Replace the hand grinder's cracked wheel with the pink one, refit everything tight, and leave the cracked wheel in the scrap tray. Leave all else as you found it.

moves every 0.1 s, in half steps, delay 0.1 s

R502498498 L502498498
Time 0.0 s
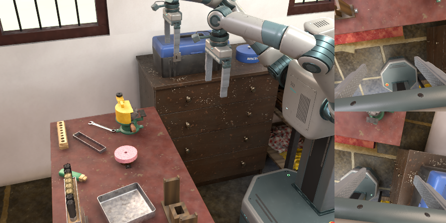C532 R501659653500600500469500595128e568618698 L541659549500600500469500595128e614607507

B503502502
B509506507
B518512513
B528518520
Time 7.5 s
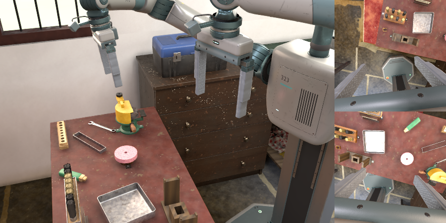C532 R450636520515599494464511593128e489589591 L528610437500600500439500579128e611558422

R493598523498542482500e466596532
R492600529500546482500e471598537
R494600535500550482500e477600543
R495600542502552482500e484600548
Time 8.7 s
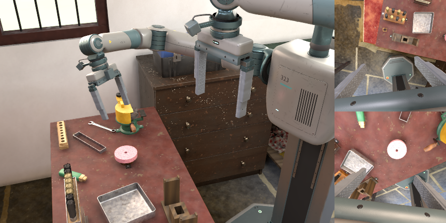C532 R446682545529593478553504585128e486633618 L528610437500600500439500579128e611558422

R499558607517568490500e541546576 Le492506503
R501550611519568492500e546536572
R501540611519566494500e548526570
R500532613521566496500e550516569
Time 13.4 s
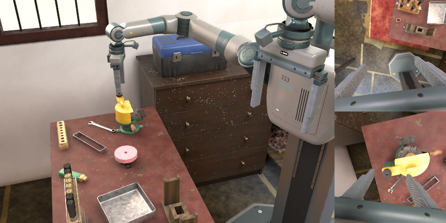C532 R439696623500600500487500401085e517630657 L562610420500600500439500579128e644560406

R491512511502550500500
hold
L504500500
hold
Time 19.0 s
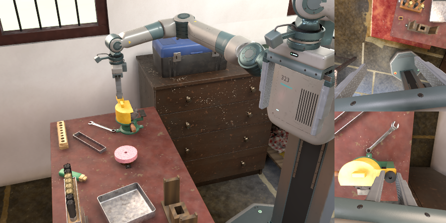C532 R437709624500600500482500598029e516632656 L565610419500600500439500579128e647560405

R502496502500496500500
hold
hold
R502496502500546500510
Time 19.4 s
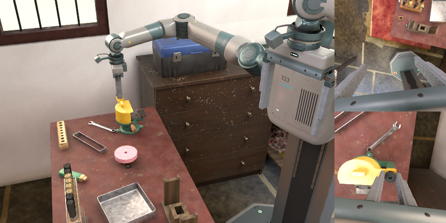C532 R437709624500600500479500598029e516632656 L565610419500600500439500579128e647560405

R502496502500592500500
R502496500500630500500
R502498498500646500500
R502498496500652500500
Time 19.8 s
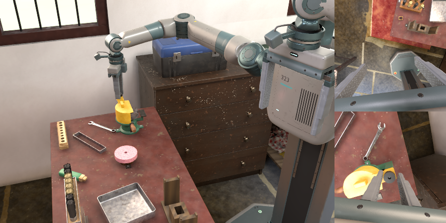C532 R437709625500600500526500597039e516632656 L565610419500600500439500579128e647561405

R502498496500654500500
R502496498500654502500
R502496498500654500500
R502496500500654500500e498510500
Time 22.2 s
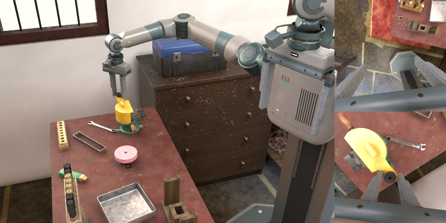C532 R437709624500600500415500553039e516632656 L565610419500600500439500579128e647560405

R504498500500542500500
hold
R502496500500474500500
R502496500500424500500
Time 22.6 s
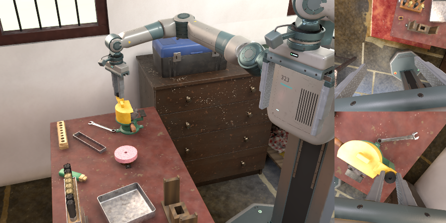C532 R437709624500600500432500573029e516632656 L565610419500600500439500579128e647560405

R502496500500382500500
R502496500500360500500
R502496500500350500500
R502496500500346500500
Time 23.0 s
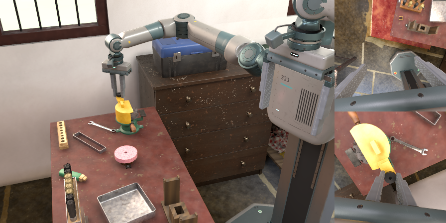C532 R437709624500600500402500521029e516632656 L565610419500600500439500579128e647560405

R502496500500344500500
R502496500500344500500
R502496500500344500500
R502496500500346500500
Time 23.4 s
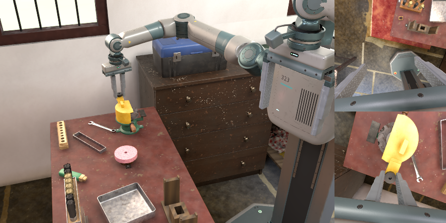C532 R437709624500600500419500441029e516632656 L565610419500600500439500579128e647560405

R500496500500346500500
R500496500500346500500
R500496500500344500500
R500496500500344500500
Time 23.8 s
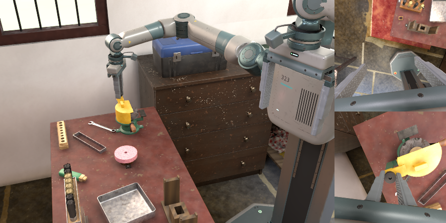C532 R437709624500600500489500401029e516632656 L565610419500600500439500579128e647560405

R500496500500344500500e498512500
R500496500500344500500
R500496500500344500500
R500496498500344500500
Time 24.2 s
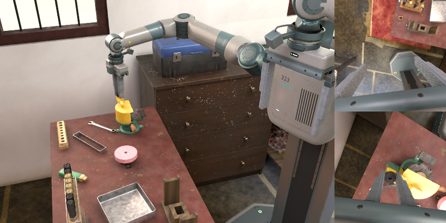C532 R437709625500600500568500426029e516632656 L565610419500600500439500579128e647561405

R500496498500344500500
R500496498500344500500
R502496498500346500500
R502496498500346500500
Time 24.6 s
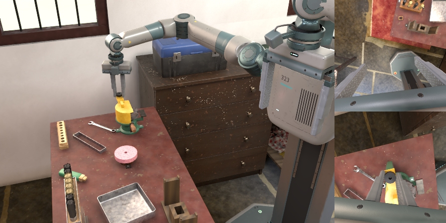C532 R437709625500600500600500502029e516632656 L565610419500600500439500579128e647561405

R502496498500344500500
R502496498500344500500
R502496498500344500500
R502496498500344500500
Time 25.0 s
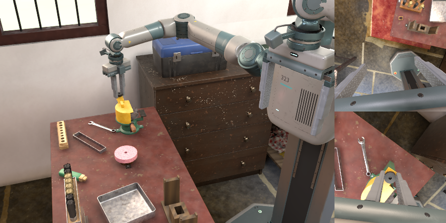C532 R437709625500600500565500576029e516632656 L565610419500600500439500579128e647561405

R502496498500344500500
R502496498500366500500
R502496498500410500500
hold
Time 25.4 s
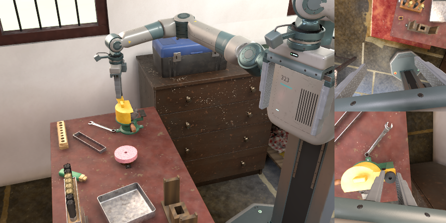C532 R437709624500600500492500600029e516632656 L565610419500600500439500579128e647561405

hold
hold
hold
hold
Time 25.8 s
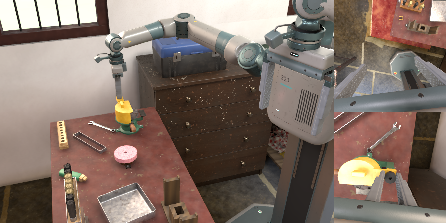C532 R437709624500600500479500598029e516632656 L565610419500600500439500579128e647561405

R504496500500546500510
R504496500500592500500
R504498500500630500500
R504498500500646500500
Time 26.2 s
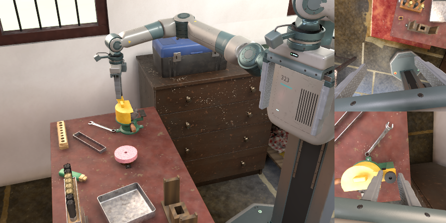C532 R437708624500600500507500600039e516632656 L565610419500600500439500579128e647561405

R502498500500652500500e496512500
R502498500500654500500
R502498500500654500500
R504498500500654500500
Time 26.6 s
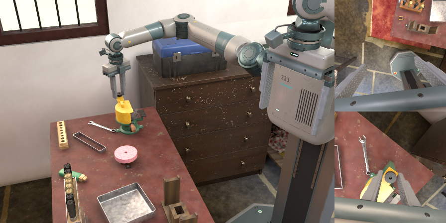C532 R437708624500600500577500563039e516633656 L565610419500600500439500579128e647560405

R504496500500654500500
R504496498500654500500
R502496498500654500500
R502498500500654500500
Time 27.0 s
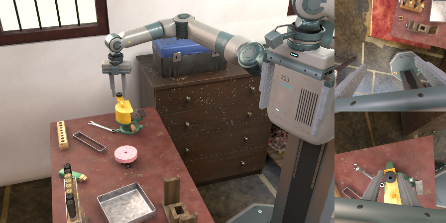C532 R437708624500600500599500485039e516633656 L565610419500600500439500579128e647560405

R502498500500654500500
R502498500500654500500
R504496498500654500500
R504496498500654500500
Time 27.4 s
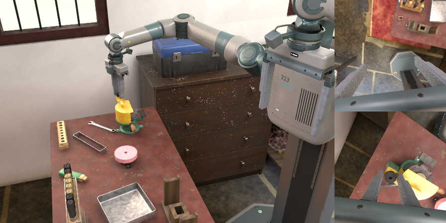C532 R437709624500600500555500416039e516633655 L565610419500600500439500579128e647560405

R504496498502654500500
R502496500502654500500
R502498500502654500500
R502498500500656502500
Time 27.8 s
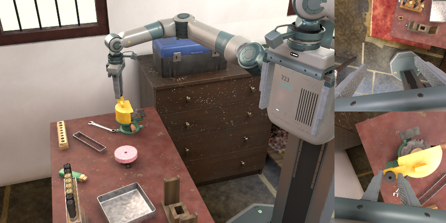C532 R437708624501600500475500403039e516632655 L565610419500600500439500579128e647560405

R502498500500656502500
R504496500500654502500e496506500
R504496500500654500500
R502496498500654500500
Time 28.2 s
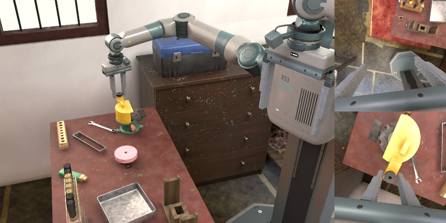C532 R437708624500600500411500454039e516632656 L565610419500600500439500579128e647560405

R502498498500654500500
R502498500500654500500
R504498500500654500500
R504496500500622500500
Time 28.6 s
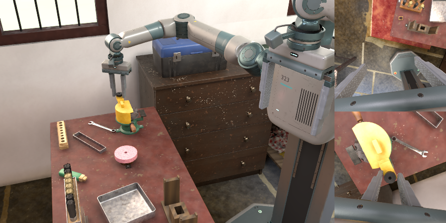C532 R437709624500600500407500535039e516632656 L565610419500600500439500579128e647560405

R502496500500580500461
R502496498500540500500
hold
R502496500500474500500
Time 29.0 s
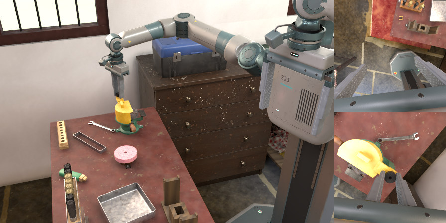C532 R437709624500600500431500572028e516632656 L565610419500600500439500579128e647560405

R502496500500424500500
R502496500500382500500
R502496500500360500500
R502496500500350500500
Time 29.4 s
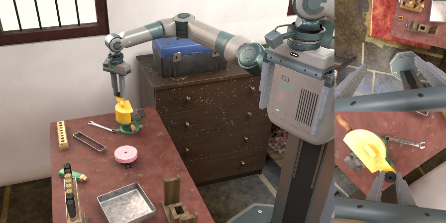C532 R437709624500600500409500540028e516632656 L565610419500600500439500579128e647560405

R502496500500346500500
R502496500500344500500
R502496500500344500500
R502496500500344500500
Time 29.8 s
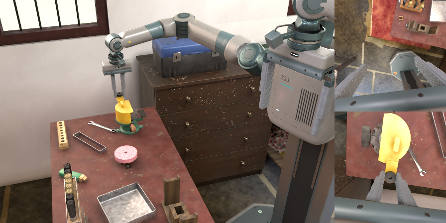C532 R437708624500600500408500460028e516632656 L565610419500600500439500579128e647560405

R502496500500344500500
R502496500500346500500e496514500
R502496500500346500500
R502496500500344500500
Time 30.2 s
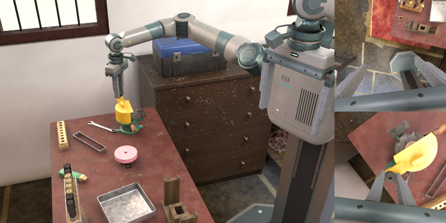C532 R437708624500600500469500405028e516632656 L565610419500600500439500579128e647560405

R502496500500344500500
R502496500500344500500
R502496500500344500500
R502496500500344500500
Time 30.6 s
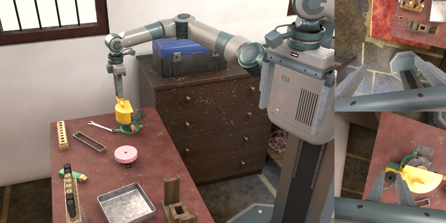C532 R437708624500600500551500414028e516633656 L565610419500600500439500579128e647560405

R502496500500344500500
R502496500500346500500
R502496500500346500500
R502496500500344500500
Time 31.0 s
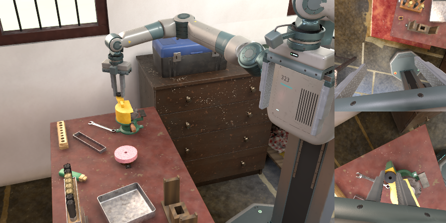C532 R437708624500600500598500480028e516632656 L565610419500600500439500579128e647560405

R502494500500344500500
R502494500500344500500
R502494500500344500500
R502494500500344500500
